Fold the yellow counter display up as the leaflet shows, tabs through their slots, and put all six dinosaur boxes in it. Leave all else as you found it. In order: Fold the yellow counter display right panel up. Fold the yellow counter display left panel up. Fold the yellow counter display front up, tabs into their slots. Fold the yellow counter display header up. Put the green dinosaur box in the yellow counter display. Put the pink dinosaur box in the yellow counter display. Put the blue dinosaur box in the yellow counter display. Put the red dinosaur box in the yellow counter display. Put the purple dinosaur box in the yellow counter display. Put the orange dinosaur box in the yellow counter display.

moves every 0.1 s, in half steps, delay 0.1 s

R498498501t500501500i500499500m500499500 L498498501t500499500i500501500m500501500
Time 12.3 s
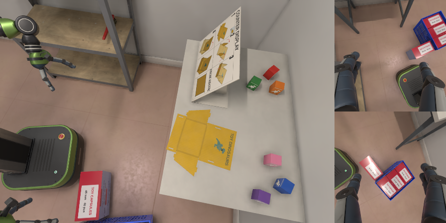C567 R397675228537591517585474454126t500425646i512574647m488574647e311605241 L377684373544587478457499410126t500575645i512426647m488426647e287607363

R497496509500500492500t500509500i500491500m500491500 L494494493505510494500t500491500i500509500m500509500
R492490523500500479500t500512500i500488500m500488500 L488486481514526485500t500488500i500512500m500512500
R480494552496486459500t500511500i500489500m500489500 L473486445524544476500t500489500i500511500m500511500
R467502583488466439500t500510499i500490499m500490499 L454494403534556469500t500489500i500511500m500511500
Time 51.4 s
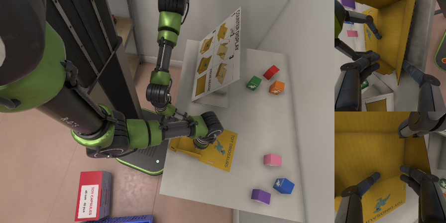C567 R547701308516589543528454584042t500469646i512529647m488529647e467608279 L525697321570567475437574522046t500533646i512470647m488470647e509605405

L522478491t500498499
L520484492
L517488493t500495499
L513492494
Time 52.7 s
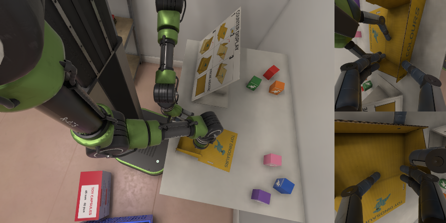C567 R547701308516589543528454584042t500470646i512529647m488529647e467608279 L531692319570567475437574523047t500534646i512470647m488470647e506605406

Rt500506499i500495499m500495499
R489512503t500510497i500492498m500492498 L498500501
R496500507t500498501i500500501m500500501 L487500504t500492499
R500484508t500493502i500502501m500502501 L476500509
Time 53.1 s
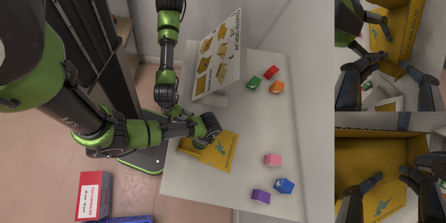C567 R546702308516589543529454584031t500477644i512525646m488525646e467608279 L531692318570567475437574523042t500529645i512470647m488470647e506605406

R500472506t500492503 L474500510t500503500
R499456502504500499500t500496501 L473492502503510503500t500506501
R499440498506500498500t500499500i500501500m500501500 L471478488509526508500
R515416474510500497500t500501500 L463460459514546512500t500504500
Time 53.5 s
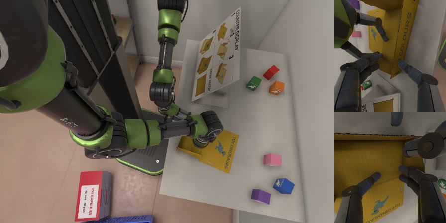C567 R546699309516588544529453583039t500471646i512526647m488526647e465608279 L527692320570567474437574524041t500528645i512470647m488470647e508605407

R539394442515502495500t500501500 L449442419520568517500t500502500
R563396406519502494500 L460436401520582517500
R578424378522500491500 L493442408517588516500
R589468365524500491500 L537458435512588513500
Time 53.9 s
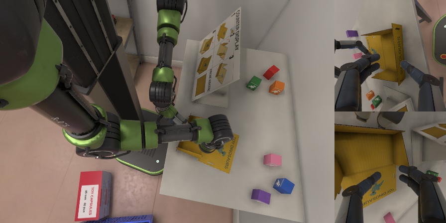C567 R551682301518584551528446579039t500471646i512527647m488527647e462608279 L520684309552576460445565552045t500531646i512470647m488470647e507605404

R594510361524500491500 L571476458507584510500
R590548368522500491500 L590510481502576508500
R581578380520502492500 L595556496497568505500
R561586404517502493500 L577588506496554501500
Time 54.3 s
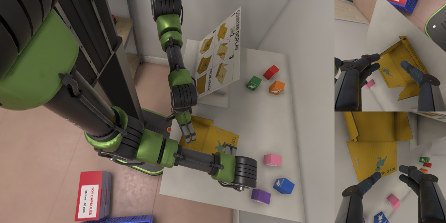C567 R567681278522574563525433570039t500471646i512527647m488527647e478607277 L529679299522581445473559576045t500532646i512470647m488470647e502606398

R536574439513502494500 L544596508496538499500
R516548470507502496500 L514584506498522499500
R503524491 L499568504
L495550506
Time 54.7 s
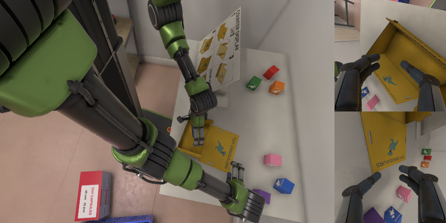C567 R576694265525567570523425563039t500471646i512527647m488527647e495603268 L539694299505580440493560579045t500532646i512470647m488470647e501607391

L497538509
L497526509
hold
L499510502500500500500
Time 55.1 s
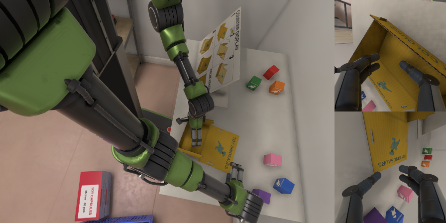C567 R576695265526567570523426563039t500471646i512527647m488527647e496603267 L538701300504580440494560580041t500528645i512470647m488470647e502607389

Lt500507502
Lt500509502
Lt500511502
Lt500512503
Lt500513503
Lt500514503
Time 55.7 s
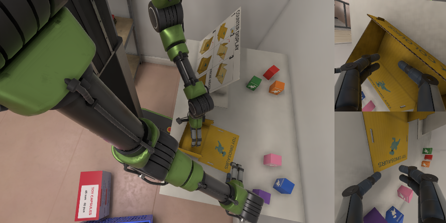C567 R576695265526567570523426563039t500471646i512527647m488527647e496602267 L538701300504580440494560580039t500526644i512470647m488470647e502607389

Lt500515503
Lt500515502
R499498502 Lt500516502
Lt500517502
Lt500518502
R498500501 Lt500518502
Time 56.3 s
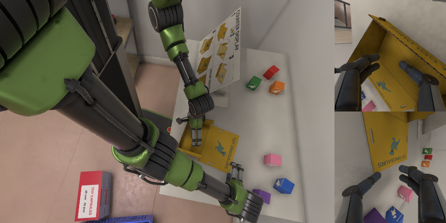C567 R576695265526567570523426563039t500471646i512527647m488527647e496603267 L538701300504580440494560580041t500528645i512470647m488470647e502608389

R498502499t500497500i500503500m500503500 Lt500519502
R496518495500504500500 L499512504t500519502
R497532490500508500500i500503500m500503500 L500516506t500520502
R498534494500508500500 L498518507
R499524498 L498520507t500521502
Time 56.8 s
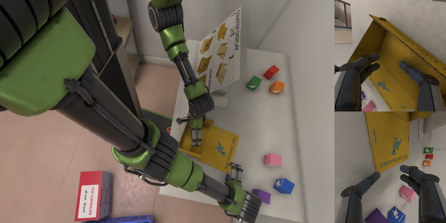C567 R575697264527567569524426562044t500469646i512530647m488530647e497602266 L538701300504580440494560580041t500528645i512470647m488470647e503608389

R502512506 Lt500522503
R505504511 Lt500524503
R509502522t500499500 Lt500525503
R511500530 Lt500527503
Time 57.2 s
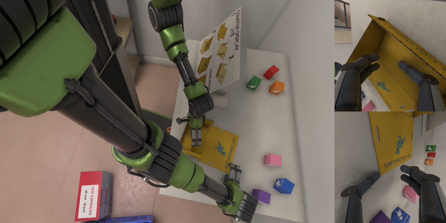C567 R576700265528567569525426562044t500470646i512530647m488530647e499601266 L538701300504580440494560580040t500527644i512470647m488470647e502607389

R510500526t500498500
R505498517 Lt500528502
R501490510 Lt500529502
R500480508 Lt500530502
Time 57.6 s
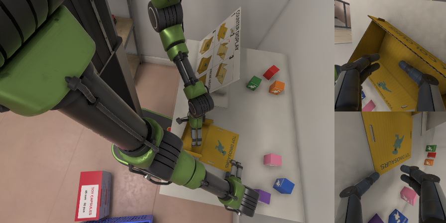C567 R577700268529567568525426563046t500467645i512530647m488530647e499601267 L538701300505580440494560580041t500527645i512470647m488470647e502607389

R498462507
R494446508t500504500 L497520505t500531501
R488436510t500505500 Lt500531501
R483432513t500506500 Lt500532501
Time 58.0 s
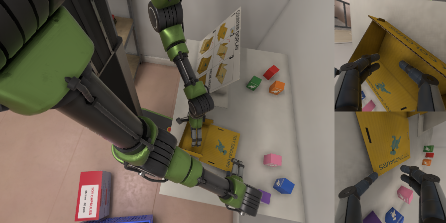C567 R577694269528567568525426563049t500464646i512530647m488530647e495603269 L538701300505580440494560580041t500528645i512470647m488470647e502608389

R478432517
R476438518t500507499 Lt500532501
R482458516t500508499 Lt500533500
R491478511t500509499
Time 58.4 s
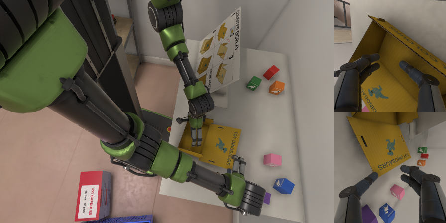C567 R574683270529568568525426563049t500465646i512530647m488530647e486606273 L538701300505580440494560580042t500528645i512470647m488470647e502607389

Rt500509499 Lt500533500
Rt500501500
Rt500497500 Lt500533500
Rt500496500
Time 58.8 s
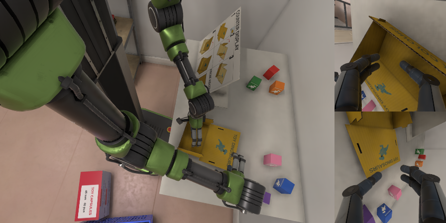C567 R572680272528567569525426562040t500473645i512530647m488530647e484606273 L539701300505580440494560580043t500529645i512470647m488470647e502608389

Rt500497500
hold
R502500499
Lt500533500
hold
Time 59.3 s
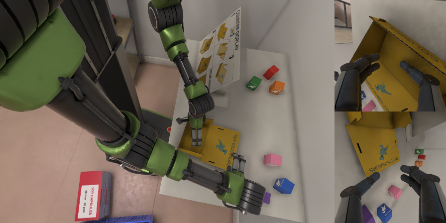C567 R573680272528567569525426562045t500469645i512530647m488530647e484606273 L539700300505580440494560580043t500530645i512470647m488470647e502608389

Lt500534500
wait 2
R513544479500496500500
R524584461500494500500 Lt500534499
R526596461
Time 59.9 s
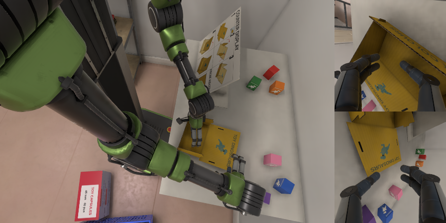C567 R574684270528567569524426562045t500469645i512530647m488530647e485606273 L539700300505580440494560580043t500530645i512470647m488470647e503608389

R520578475
R512556490
R506538500498500501500
R508522512 Lt500533500
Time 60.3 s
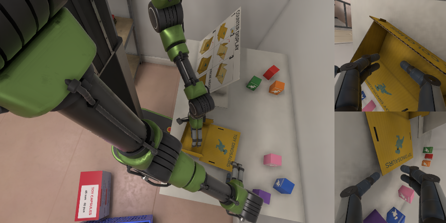C567 R577698266526566570523425562045t500469645i512530647m488530647e500601266 L539700300505580440494560580044t500531644i512470647m488470647e503608389

R512508526
R513500536
R513488538 Lt500532500
R502460529
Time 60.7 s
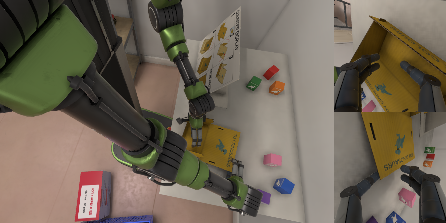C567 R579699270526567570523426563045t500469645i512530647m488530647e501601267 L539700300505580440494560580044t500531644i512470647m488470647e503608389

R487428521
R464404519
R446396522
R431400527 Lt500531501
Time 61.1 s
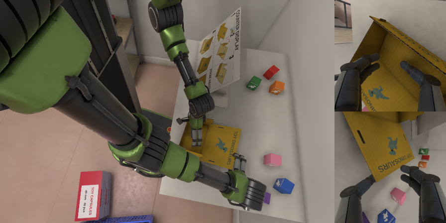C567 R576687274526567569524426563045t500468645i512530647m488530647e492604271 L539700300505580440494560580044t500531644i512470647m488470647e503608389

R421412530
R418428533
R420446532
R431462527 Lt500531501
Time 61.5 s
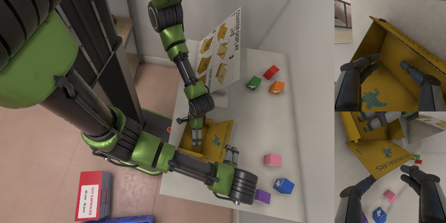C567 R561671279527567569523426563045t500468645i512530647m488530647e470608279 L539700300505580440494560580044t500530644i512470647m488470647e503608389

R440476522 Lt500530501
R453484518
R461490516t500501500
R467494514
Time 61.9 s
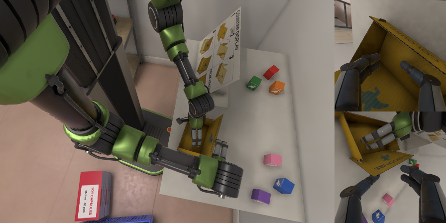C567 R553668282526567569523426563045t500468645i512530647m488530647e462608281 L539700300505580440494560580044t500530644i512470647m488470647e503608389

R470498511
R480500508
Lt500529501
hold
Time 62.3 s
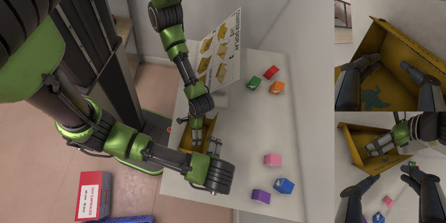C567 R548667284527567570523426563045t500468645i512530647m488530647e457607283 L539701300505580440494560580043t500530644i512470647m488470647e503608389

hold
hold
R495500504
R493500504
Lt500529502
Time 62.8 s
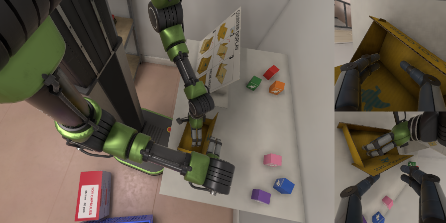C567 R548667284526567570523426563045t500468645i512530647m488530647e456607283 L539701300505580440494560580043t500530644i512470647m488470647e503608389

R493502504 Lt500528502
hold
hold
R506502498 L496512501t500515503i500501500m500501500
R519500492501504502500 L498500499t500513503
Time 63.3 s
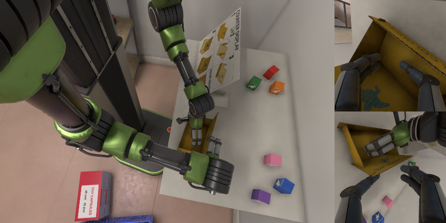C567 R548667284527567570522426563045t500468646i512530647m488530647e456607283 L539701300504580440494560580042t500529645i512470647m488470647e502608389

R521486479499516502500t500501500 L499486496
R518468463497532503500 L498472494t500513502i500501500m500501500
R515442431495552504500 L499448498498500499500
R508422408494568502500t500499500 L500420500497500497500t500501500
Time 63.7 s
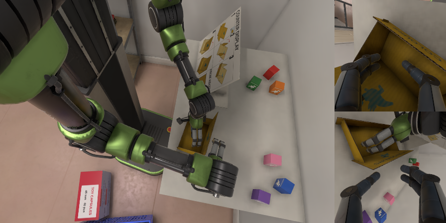C567 R551665281531568567528426561044t500469645i512530647m488530647e458607283 L539699300504580440494560580050t500538647i512470647m488470647e502608389

R490416426496578499500 L512384505493500492500t500491499
R470420469498580499500 L528356510492500486500t500489498
R446430529501578496500 L549344517488494483500
R433442570504572493500 L564348525484486482500
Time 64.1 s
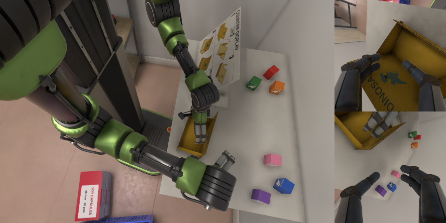C567 R551652268555569546552428546045t500468645i512530647m488530647e451606287 L541681300507578438497562578046t500534647i512471647m488471647e499607396

R440466572505560490500 L581360532481474487500
R458490554505546490500 L594372543477460492500t500499500
R479504527506528492500 L607386551471446500500
L618402558465438508500
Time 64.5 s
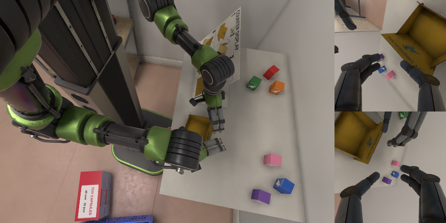C567 R542645278572566523562425522045t500468645i512530647m488530647e429599288 L554656305522570432492570571043t500531646i512471647m488471647e493605400

L626422571462430520500
L631442582459424529500
L633464594456420542500
L629486603455418553500
